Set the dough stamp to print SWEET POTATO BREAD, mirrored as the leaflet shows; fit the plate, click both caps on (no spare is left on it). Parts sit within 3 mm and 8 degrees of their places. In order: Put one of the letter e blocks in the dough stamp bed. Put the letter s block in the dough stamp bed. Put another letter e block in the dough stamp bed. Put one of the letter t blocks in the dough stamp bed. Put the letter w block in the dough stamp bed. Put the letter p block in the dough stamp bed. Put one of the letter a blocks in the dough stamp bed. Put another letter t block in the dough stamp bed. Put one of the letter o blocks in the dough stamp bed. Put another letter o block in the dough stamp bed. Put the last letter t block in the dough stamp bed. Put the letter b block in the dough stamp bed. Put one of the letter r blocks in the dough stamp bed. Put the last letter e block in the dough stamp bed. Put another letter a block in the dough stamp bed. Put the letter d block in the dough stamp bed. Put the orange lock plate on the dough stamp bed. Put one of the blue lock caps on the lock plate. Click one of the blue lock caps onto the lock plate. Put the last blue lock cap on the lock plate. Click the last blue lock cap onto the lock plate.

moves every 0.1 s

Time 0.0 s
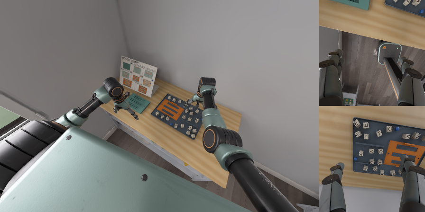C554 R565658358500600500408500540126t500425646i512574647m488574647e555595279 L449644339500600500592500460126t500575645i512426647m488426647e393603285

R501499498t500501500i500499500m500499500 L500499498
R503503498t500509500i500491500m500491500 L501502497
R508508497t500512500i500488500m500488500 L504507494
R515518494t500511500i500489500m500489500 L508515489
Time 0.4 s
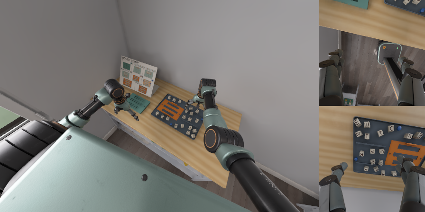C554 R568660358500600500408500540112t500435646i512564647m488564647e556595279 L450646337500600500592500460126t500575645i512426647m488426647e394605283

R523529491t500508499i500490499m500490499 L511524484
R531537487t500507500i500489500m500489500 L514532480
R534537484t500506500i500489500m500489500 L516535479
R536537479t500506500i500488500m500488500 L515534479
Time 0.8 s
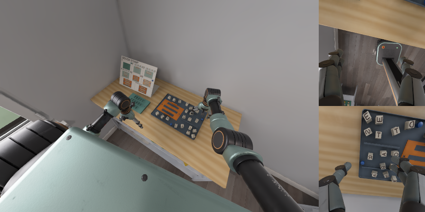C554 R580676353500600499408500540091t500443646i512551647m488551647e564596278 L455660330500600499592499460126t500575645i512426647m488426647e406618271

R535532474t500507500i500489500m500489500 L513529481
R533525471t500508500i500489500m500489500 L510524485
R529518470t500508500i500488500m500488500 L508520487
R524511471t500508500i500488500m500488500 L506514491
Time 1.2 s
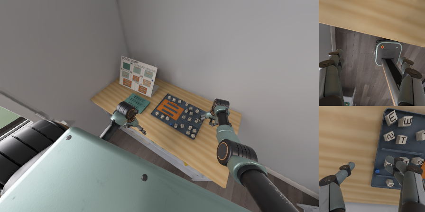C554 R593686341500600500408500540069t500452646i512538647m488538647e569605269 L459670324500600499592500460126t500575645i512426647m488426647e416624259

R518506476t500509500i500488500m500488500 L504508494
R512502481t500509500i500488500m500488500 L502504497
R508500487t500510500i500493500m500493500 L501502498
R504499492t500512500i500494500m500494500
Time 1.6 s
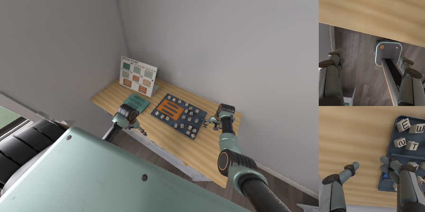C554 R598688335500600500408500540046t500463646i512526647m488526647e571612262 L460672323500600500592500460126t500575645i512426647m488426647e419625256

Rt500512500i500496500m500496500
Rt500512500
Rt500507498i500493498m500493498
Rt500504500i500499500m500499500
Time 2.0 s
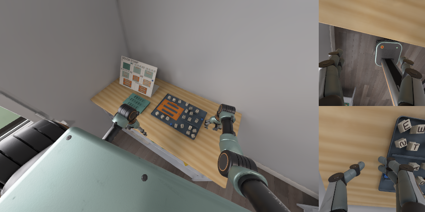C554 R598688334500600500408500540029t500475645i512521646m488521646e571612261 L460672323500600500592500460126t500575645i512426647m488426647e419625256

Rt500502500
hold
L500498498
R500498498
hold
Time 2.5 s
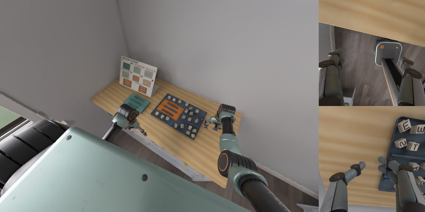C554 R598687334500600500408500540028t500476646i512522647m488522647e571612261 L460672323500600500592500460126t500575645i512426647m488426647e419625256

hold
hold
B500501500
B502508503
B506519509
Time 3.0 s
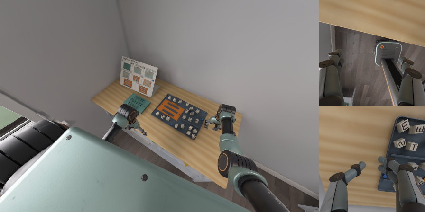C554 R598688334500600500408500540028t500476646i512522647m488522647e570613261 L460672323500600500592500460126t500575645i512426647m488426647e418625256

B511532514
B514543519
B517553523
R496499501 B518560526
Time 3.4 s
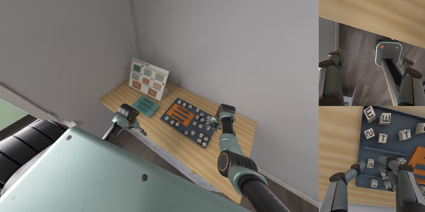C554 R598688334500600500408500540028t500476646i512522647m488522647e573612258 L460672323500600500592500460126t500575645i512426647m488426647e421625255

B519563528
B518562528
B518558526
B516551522
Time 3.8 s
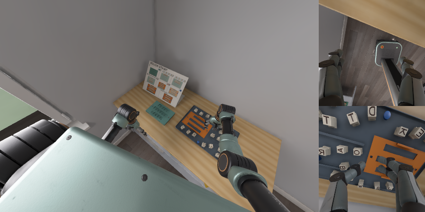C554 R599687333501600500408501540028t500477646i512522647m488522647e574613257 L461672322500600500592499460126t500575645i512426647m488426647e423625253

B513543519
L502498498 B509531514
B506518509
B503508504
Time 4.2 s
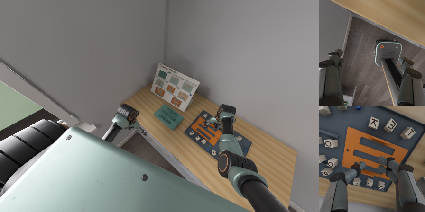C555 R599687333501600499408501540028t500477646i512522647m488522647e573613259 L461672322501600499592499460126t500575645i512426647m488426647e421625254

B504509504
B508520509
B514533515
B519544520
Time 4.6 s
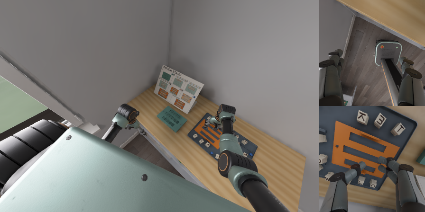C554 R597688335499600500408499540028t500477646i512522647m488522647e570613261 L459671324499600500592501460126t500575645i512426647m488426647e418625257

B522553524
B523559527
B523560527
B523558527
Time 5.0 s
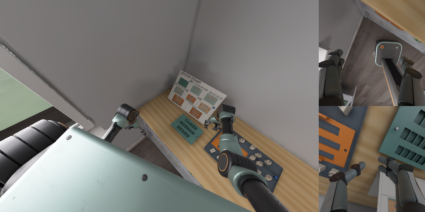C555 R598687333500600499408501540028t500477646i512522647m488522647e574613256 L460672322500600499592499460126t500575645i512426647m488426647e422625253

B522555526
B520548523
B516540519
B512529513
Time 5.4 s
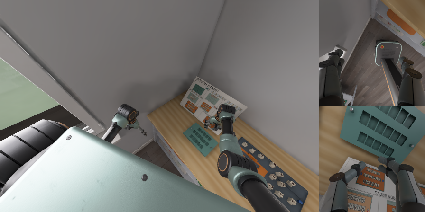C555 R599687333501600499408501540028t500477646i512522647m488522647e572613259 L461672322500600499592499460126t500575645i512426647m488426647e420625254

B507517508
hold
hold
hold
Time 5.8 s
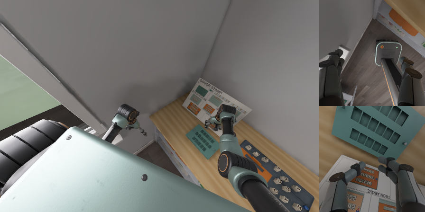C554 R598687334500600500408500540028t500477646i512522647m488522647e571613261 L460672323500600500592500460126t500575645i512426647m488426647e419625255

hold
hold
hold
hold
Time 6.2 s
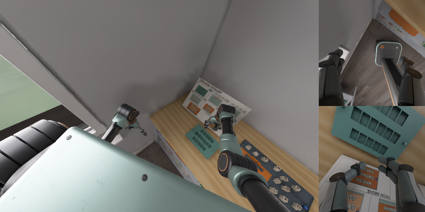C554 R598688334500600500408500540028t500477646i512522647m488522647e571613260 L460672323500600500592500460126t500575645i512426647m488426647e420625255

hold
hold
hold
R503499492500504500500
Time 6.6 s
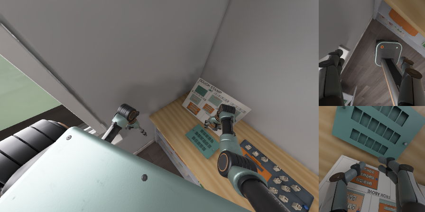C554 R598687334500600500408500540028t500477646i512522647m488522647e570613261 L460672323500600500592500460126t500575645i512426647m488426647e419625256

R508499484500509500500
R514500471500517500500
R520499461500525500500
R524500453500533500500
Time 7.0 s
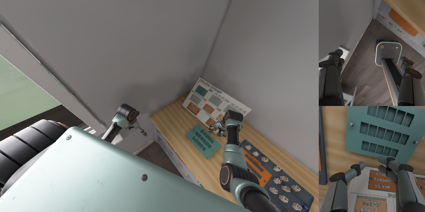C554 R605687321500600500424500565028t500477646i512522647m488522647e572619250 L460672323500600500592500460126t500575645i512426647m488426647e419625256

R525499451500538500500
R526500449500542500500
R526500450500544500500
R524500453500545501500
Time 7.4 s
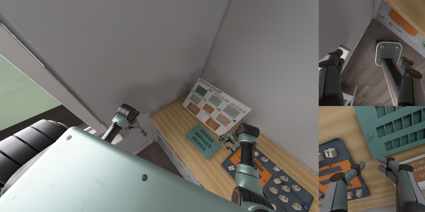C554 R615688300500600500475500597028t500477646i512522647m488522647e578625231 L460672323500600500592500460126t500575645i512426647m488426647e419625256

R524499453500546501500
R523499454500546500500
R523500455499547500500
R522500456499547500500
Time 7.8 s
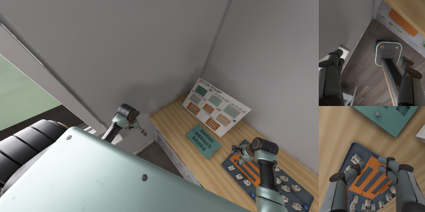C554 R625688282500600500541500591028t500477646i512522647m488522647e588624212 L460672323500600500592500460126t500575645i512426647m488426647e419625256

R521499458500546500500
R521499457500547500500
R521499458500547500500
R521499459500547500500
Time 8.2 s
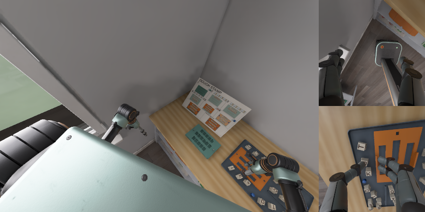C554 R634688264500600500589500545028t500477646i512522647m488522647e598616195 L460672323500600500592500460126t500575645i512426647m488426647e419625256

R520500459500546500500
R521499458500546500500
R521499458500546500500
R521499458500546500500
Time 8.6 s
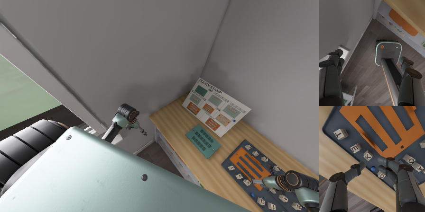C554 R643688246500600500598500479028t500477646i512522647m488522647e608603182 L460672323500600500592500460126t500575645i512426647m488426647e419625257

R521499456500547500500
R522499455500546500500
R523499454500547500500
R523499453500547500500
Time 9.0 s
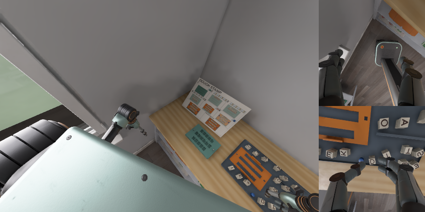C554 R651688230500600500569500428028t500477646i512522647m488522647e616585174 L460672323500600500592500460126t500575645i512426647m488426647e419625257

R523499452500545500500
R524499452500543500500
R524499453500540500500
R521499457500534500500
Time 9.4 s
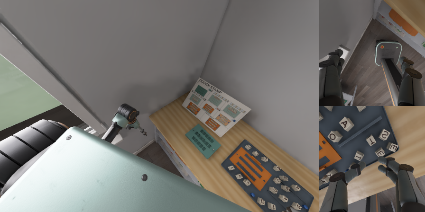C554 R662688207500600501507501400028t500477646i512522647m488522647e622571173 L460672323500600500592500460126t500575645i512426647m488426647e419625257

R519500461499529500500
R515502469499521500500
R510504476500515500500
R506505484500510499500
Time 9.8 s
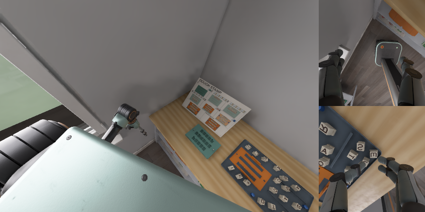C554 R668690195500600500477500403028t500477646i512522647m488522647e621571172 L460672323500600500592500460126t500575645i512426647m488426647e419625257

R503505491500506499500
hold
R499500500
hold
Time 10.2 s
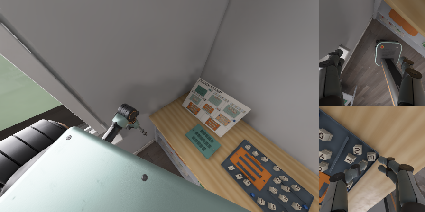C554 R669691194500600500474500403028t500477646i512522647m488522647e620574171 L460672323500600500592500460126t500575645i512426647m488426647e419625257

hold
hold
R499499499
R500501499
R500506500
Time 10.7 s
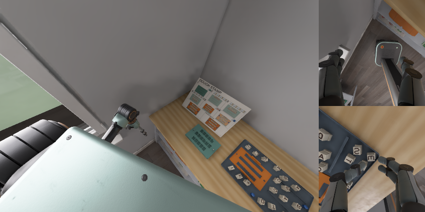C554 R669692194500600500474500403028t500477646i512522647m488522647e619575171 L460672323500600500592500460126t500575645i512426647m488426647e419625257

R500512501
R500517501
R500518500
R499516500499500500500
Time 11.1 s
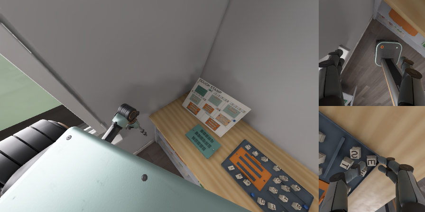C554 R670699194500600500474500403028t500477646i512522647m488522647e615586172 L460672323500600500592500460126t500575645i512426647m488426647e419625257

R499512500
R499507500
R498503500
hold
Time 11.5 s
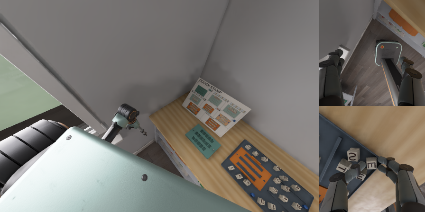C554 R670702194500600500474500403028t500477646i512522647m488522647e613591174 L460672323500600500592500460126t500575645i512426647m488426647e419625257

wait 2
R499499500
Rt500504500i500495500m500495500
Rt500505500
Rt500505500i500495500m500495500
